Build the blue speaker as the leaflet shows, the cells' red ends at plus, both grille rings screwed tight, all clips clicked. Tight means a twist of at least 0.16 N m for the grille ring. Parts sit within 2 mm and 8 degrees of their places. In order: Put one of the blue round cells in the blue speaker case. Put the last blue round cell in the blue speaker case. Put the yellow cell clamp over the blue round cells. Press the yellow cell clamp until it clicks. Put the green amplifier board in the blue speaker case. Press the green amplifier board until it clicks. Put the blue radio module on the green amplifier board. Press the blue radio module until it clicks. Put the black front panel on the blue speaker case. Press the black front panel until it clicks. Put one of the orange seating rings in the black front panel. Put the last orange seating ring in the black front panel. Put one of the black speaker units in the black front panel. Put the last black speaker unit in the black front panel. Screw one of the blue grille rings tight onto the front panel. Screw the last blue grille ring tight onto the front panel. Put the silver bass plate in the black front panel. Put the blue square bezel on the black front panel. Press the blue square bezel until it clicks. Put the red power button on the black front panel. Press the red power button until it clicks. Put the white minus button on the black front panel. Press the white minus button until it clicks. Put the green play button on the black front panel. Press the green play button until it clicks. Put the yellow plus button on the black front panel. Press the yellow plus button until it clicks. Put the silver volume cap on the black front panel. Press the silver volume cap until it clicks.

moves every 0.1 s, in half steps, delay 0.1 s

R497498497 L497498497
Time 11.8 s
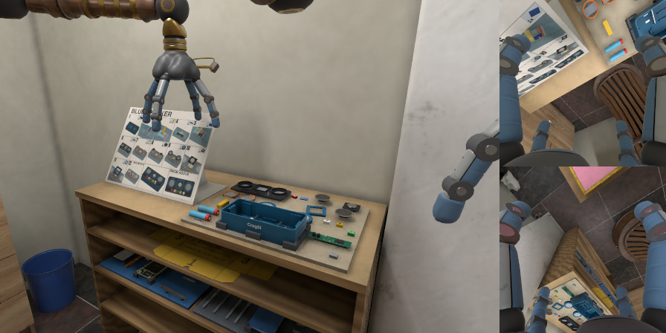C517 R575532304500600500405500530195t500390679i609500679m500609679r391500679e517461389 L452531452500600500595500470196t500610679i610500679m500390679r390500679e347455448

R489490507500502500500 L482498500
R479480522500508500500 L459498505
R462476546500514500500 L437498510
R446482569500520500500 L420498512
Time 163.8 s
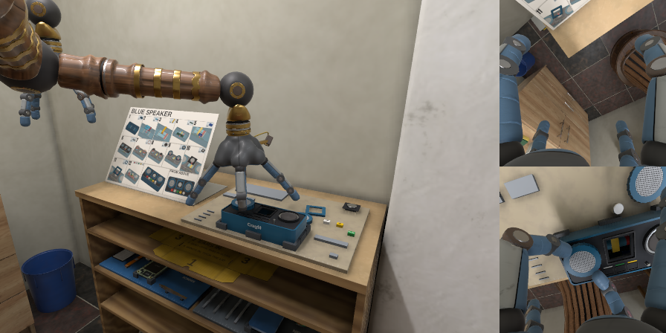C517 R497580420506600499484500401051t500464666i636500666m501535666r363500665e393496396 L359531468500600500595500470196t500610679i610500679m500390679r390500679e265453425

R501508498500588497500r500500499
R503510500500588497500r498500498
R503510497503594503500r499500499
R504508495511602506500m498498502r501500501
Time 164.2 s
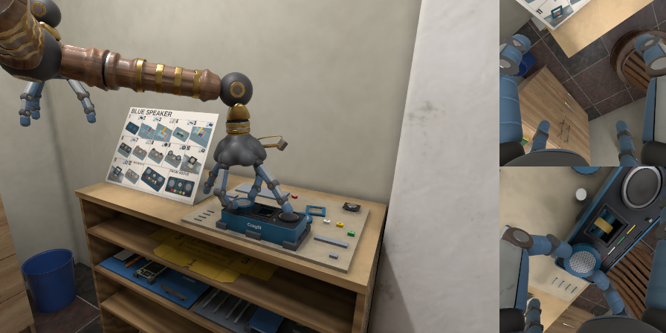C517 R497580420504600495424500435051t500464666i636500666m501535666r362500664e396489399 L359531468500600500595500470196t500610679i610500679m500390679r390500679e265453425

R504510495511604506500e523474516
R504510495507602504500
R504508495504600501500
R503510497503598500500
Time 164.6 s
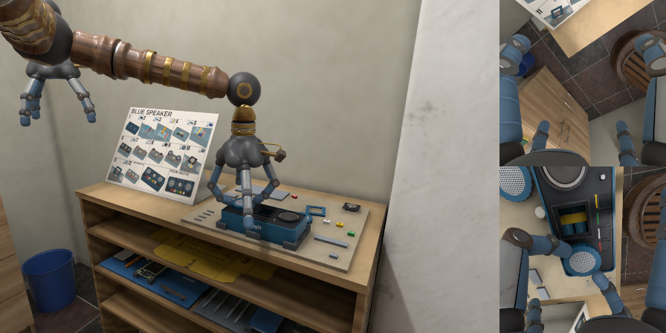C517 R497580420499600499400499498051t500464666i636500666m500535666r364500666e399484402 L359531468500600500595500470196t500610679i610500679m500390679r390500679e265453425

R503510497501596498500
R503512497498596499500
R503512497498596499500e503490503
R503512497500594500500e506498502
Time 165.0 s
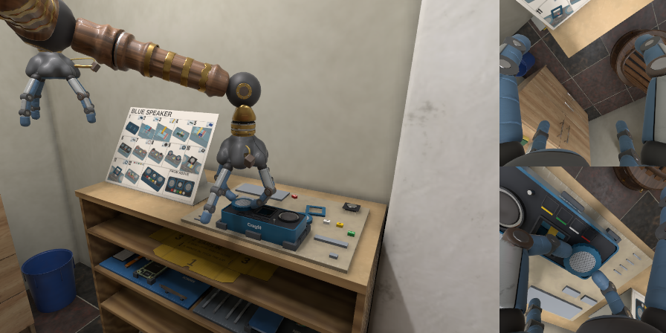C517 R497580421500600500432500573051t500464666i636500666m501535666r365500666e401476403 L359531468500600500595500470196t500610679i610500679m500390679r390500679e265453425

R501514496500592500500
R501514496500590497500
R501514496499588492500t500502500m499497500
R501514496498586490500e493484496 Le502504501
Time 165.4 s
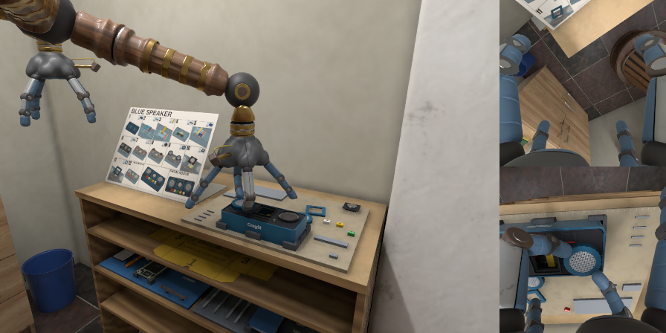C517 R497580421503600501495499600051t500464666i636500666m501535666r365500666e400473403 L359531468500600500595500470196t500610679i610500679m500390679r390500679e265453425

R499514494496584492500
R500512497498582493500
R500512497497584495500
R500510497497582497500
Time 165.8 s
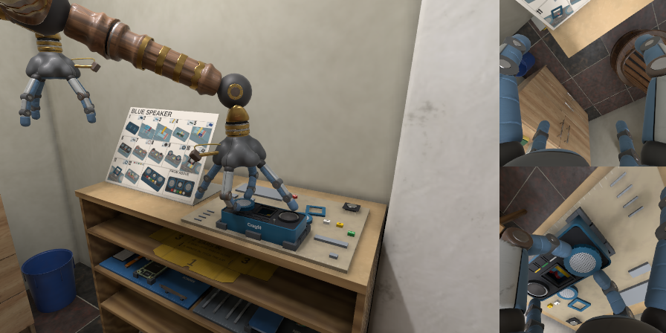C517 R497581421507600496555500583053t500463667i636500666m504536667r365500666e399469403 L359531468500600500595500470196t500610679i610500679m500390679r390500679e265453425

R504506495498570499500
R503504497497554500500t500505498i498500501m495494499r501500500
R501500496497530500500t500506498i497500502m494493499r502500501
R502494494t500506497i496500502m493493498r503500502
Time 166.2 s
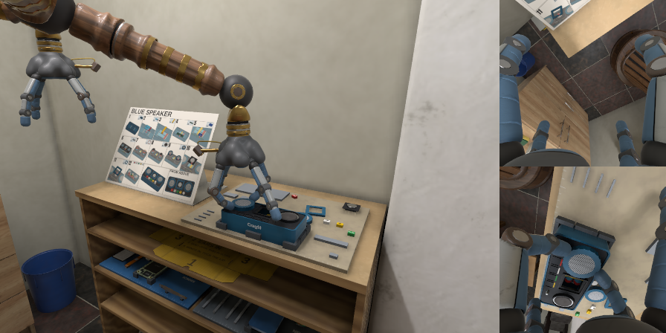C517 R497581421506599491583500556053t500463668i634500667m505536667r366500667e401468404 L359531468500600500595500470196t500610679i610500679m500390679r390500679e265453425

R504494493t500507496i496500502m492492497r503500502
R504498493500502500500t500507496i496500502m492490495r504500503
hold
Rt500503498m494495497
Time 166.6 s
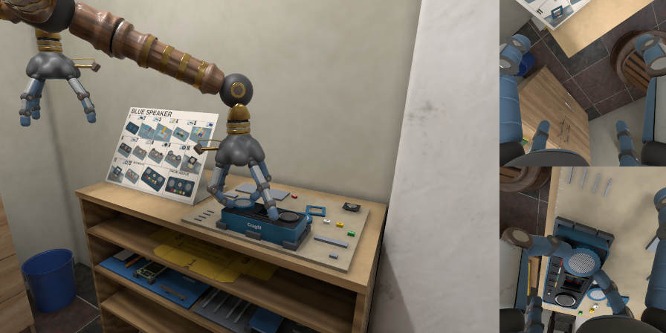C517 R497580421506599492583500555050t500465666i630500669m500534666r370500669e401468404 L359531468500600500595500470196t500610679i610500679m500390679r390500679e264453425

R502502494t500502499i501500500m498497499r499500500
R502502494t500500501m501499500r499500499
R502500494t500499501i500500499m502501501
Rt500498503i499500500m502502503
R501496496m501502503
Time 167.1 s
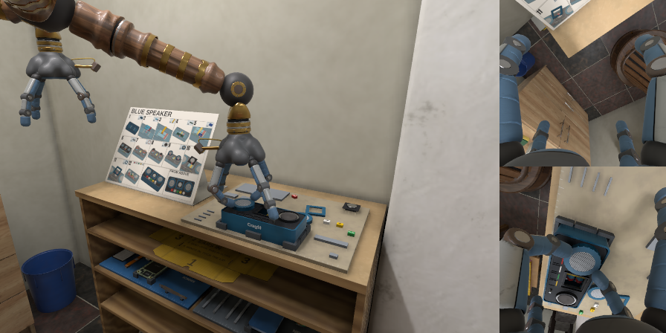C517 R497580421506599491584500555050t500465666i630500669m501535666r370500669e401468404 L359531468500600500595500470196t500610679i610500679m500390679r390500679e265453425

R504480498502500501500t500499502
R511464506505500504500
R526456529512498507500i508500495m499501500r493500495
R542460550518494512500t500499500i512500492r489500492
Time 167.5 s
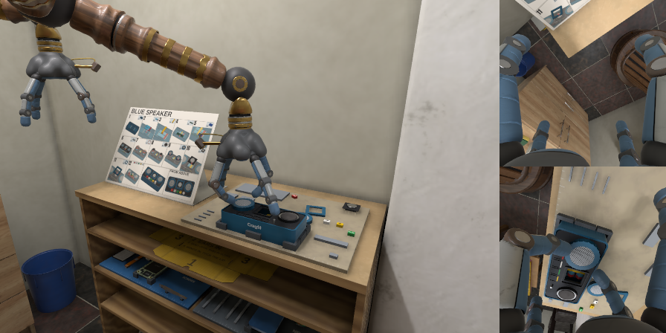C517 R499574422504600494584500555053t500464669i630500669m502537669r369500669e405462405 L359531468500600500595500470196t500610679i610500679m500390679r390500679e265453425

R554478560520494514500i512500492m499502500r489500492
R559500567521494515500t500498501i508500494r491500493e595502529
R551520555518494512500i505500496e589516524
R540534536514496509500e571522517
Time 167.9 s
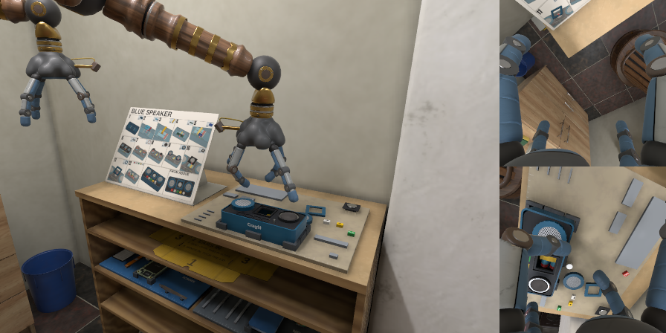C517 R510571437493599509581500559057t500462669i644500660m501538669r356500660e424460411 L359531468500600500595500470196t500610679i610500679m500390679r390500679e264453425

R523540519509498505500m499500500e545530511
R508540506506500502500r499500499
R501526498
hold
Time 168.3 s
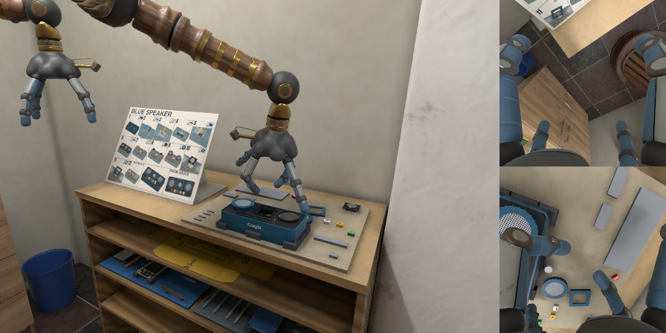C517 R514580442489599513580501560057t500462670i646500658m500539669r355500658e430465412 L359531468500600500595500470196t500610679i610500679m500390679r390500679e264453425

hold
hold
R511510506
R521522515
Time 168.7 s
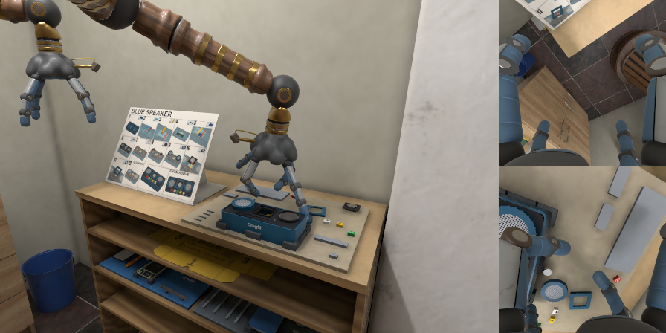C517 R514580442490598514580500560057t500462670i646500658m500539669r354500658e431466412 L359531468500600500595500470196t500610679i610500679m500390679r390500679e264453425

R524526515
R522524511
R513522506
R503518500
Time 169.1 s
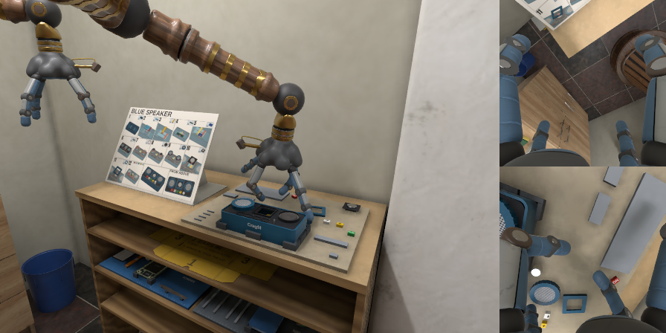C517 R519586445489598514580500560057t500462670i646500658m500539669r354500658e436470413 L359531468500600500595500470196t500610679i610500679m500390679r390500679e264453425

hold
R498504499
R490502512
R480502528r503500503
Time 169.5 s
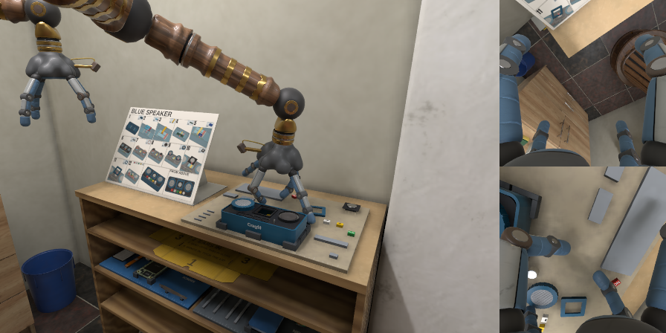C517 R519588446490599513580500560057t500462670i646500658m500539669r351500655e436471413 L359531468500600500595500470196t500610679i610500679m500390679r390500679e264453425

R472500537r504500504
R471500538r505500505
R471500538r506500506
R472500537r507500506
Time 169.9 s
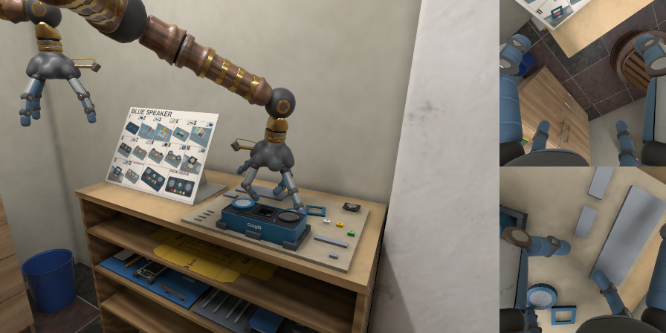C517 R513588454490599513580500560057t500462670i646500658m500539669r351500654e432471412 L359531468500600500595500470196t500610679i610500679m500390679r390500679e264453425

R474500535
R476500532
R488494518r505500505
R497488503r505500505
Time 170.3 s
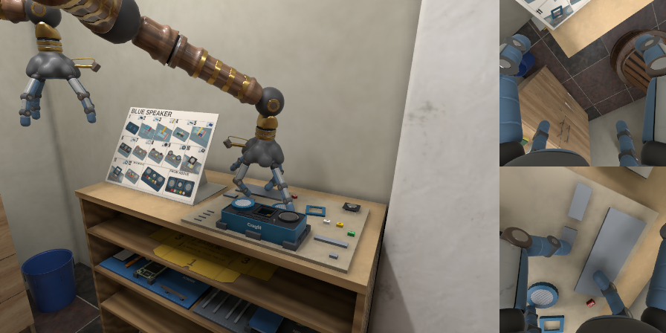C517 R507588462490599513580500560057t500462670i646500658m500539669r353500657e430471412 L359531468500600500595500470196t500610679i610500679m500390679r390500679e264453425

R501482498
R499478494r502500501
R493476486r498500498
R486478483r496500496
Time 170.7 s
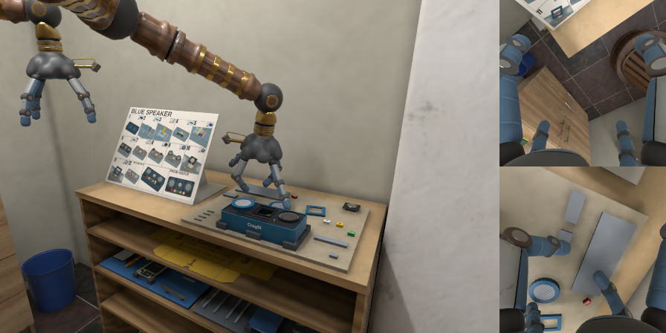C517 R506584462490599514580500560057t500462670i646500658m500539669r359500662e428468412 L359531468500600500595500470196t500610679i610500679m500390679r390500679e264453425

R481480479r495500496
R481484479r497500497
R490490487r495500496
Rr497500497
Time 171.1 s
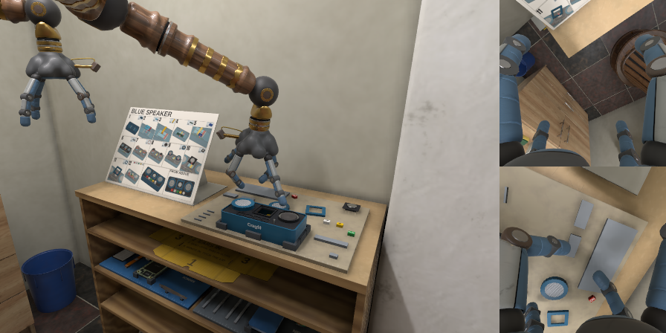C517 R502580458490598514580500560057t500462670i646500658m500539669r357500660e423465411 L359531468500600500595500470196t500610679i610500679m500390679r390500679e264453425

hold
hold
R504492495500492500500
R509484492500482500500
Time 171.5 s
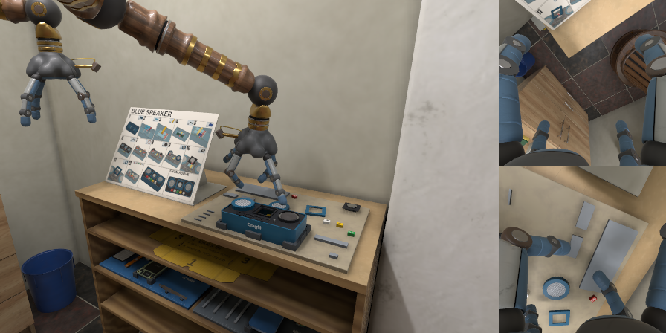C517 R503580458489598514580500561057t500462670i646500658m500539669r354500657e424464411 L359531468500600500595500470196t500610679i610500679m500390679r390500679e264453425

R517492488498462499500
R523504485497442497500
R524508483497430497500
R523506485498422496500
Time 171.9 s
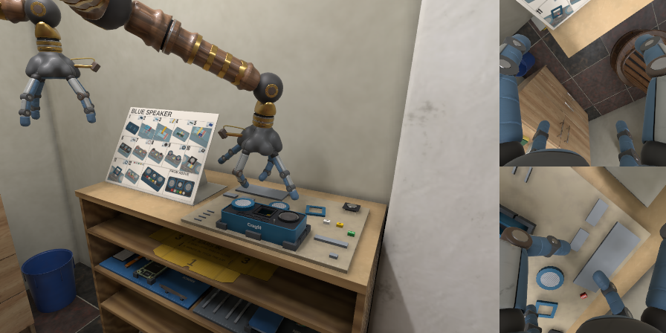C517 R506579455487599508554500584057t500462670i646500658m500539669r354500657e429466412 L359531468500600500595500470196t500610679i610500679m500390679r390500679e264453425

R520502482499420494500
R517500483501422496500
R517498483500422497500
R516498484499420494500
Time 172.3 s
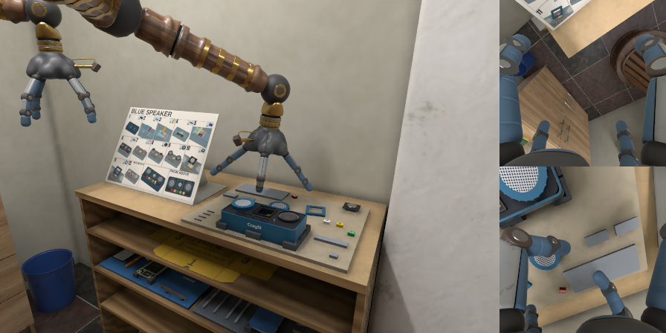C517 R510580452487599501502499600057t500462670i646500658m500539669r354500657e431469412 L359531468500600500595500470196t500610679i610500679m500390679r390500679e264453425

R516498484501420496500
R514498483501422496500
R514498483504422495500e493516499
R514498483504420495500e493512499
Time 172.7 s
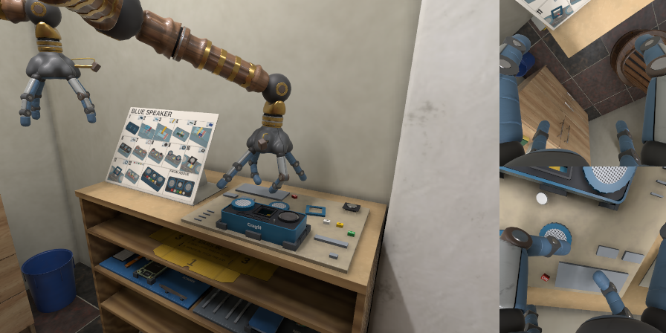C517 R514580449493600495437500578057t500462670i646500658m500539669r354500657e430471412 L359531468500600500595500470196t500610679i610500679m500390679r390500679e264453425

R517498483503422497500e500506500
R516496484504422498500
R515500481504420498500
R517500483504420498500
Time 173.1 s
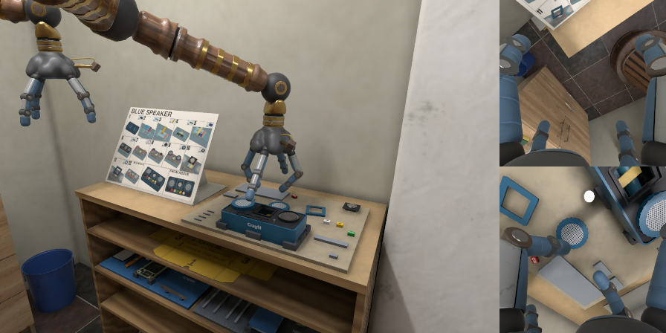C517 R517579446498600495404499526057t500462670i646500658m500539669r354500657e429470412 L359531468500600500595500470196t500610679i610500679m500390679r390500679e264453425

R517502483504422498500
R517504483506422499500
R516508484504422501500
R518514484504426501500
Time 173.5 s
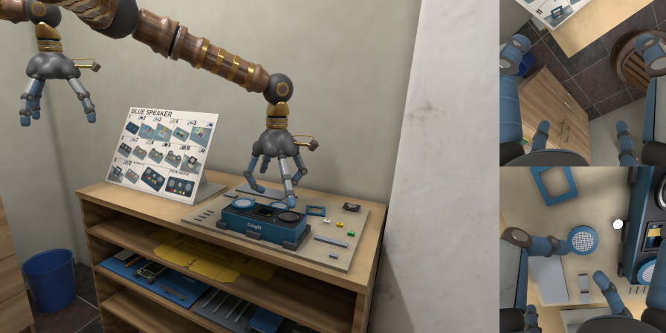C517 R520580443500600498404500472057t500462670i646500658m500539669r354500657e430469412 L359531468500600500595500470196t500610679i610500679m500390679r390500679e264453425

R515522489504444501500
R510528490502464501500
R505518494500482500500
hold
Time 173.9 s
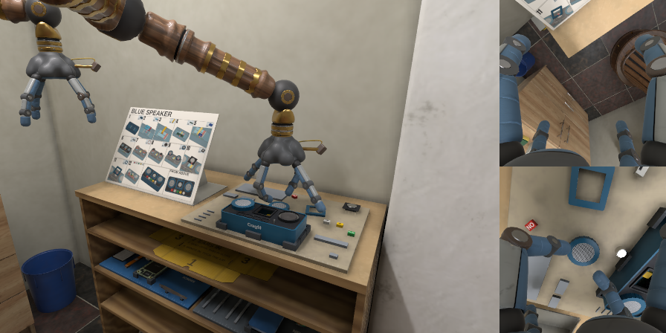C517 R523586441500600500426499432057t500462670i646500658m500539669r354500657e433471413 L359531468500600500595500470196t500610679i610500679m500390679r390500679e264453425

R500498497
hold
R501502498
R501514498
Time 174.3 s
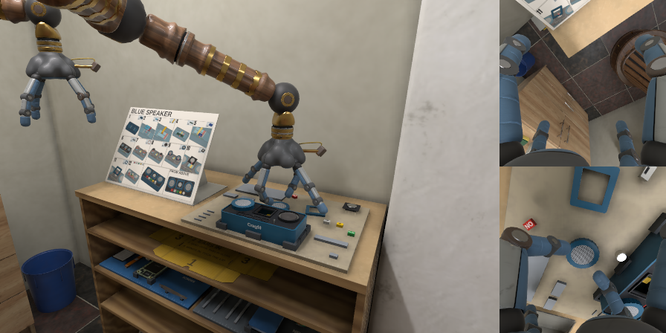C517 R523586441500600500427500432057t500462670i646500658m500539669r354500657e433471413 L359531468500600500595500470196t500610679i610500679m500390679r390500679e264453425

R500526497
R500526497
R500520497
R500510497
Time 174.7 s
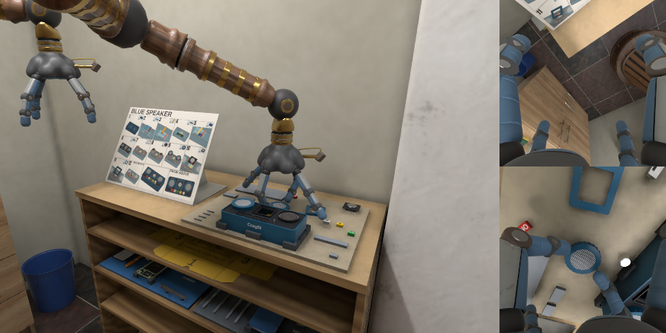C517 R523591441500600500426500432057t500462670i646500658m500539669r354500657e434475413 L359531468500600500595500470196t500610679i610500679m500390679r390500679e264453425

hold
hold
Rt500504495m500495493
Rt500505493
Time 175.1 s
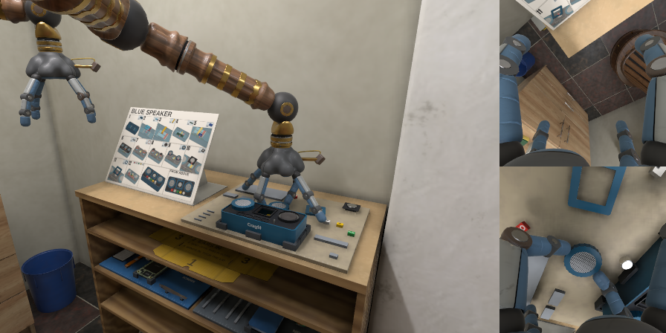C517 R523592441500600500426500432057t500462670i646500658m500538669r354500657e434475413 L359531468500600500595500470196t500610679i610500679m500390679r390500679e264453425

Rt500505496m500499500
Rt500504500i498500502m500495501r504500504
Rt500506500i493500506m500488498r507500506
Rt500506499i492500506m500484494r507500506
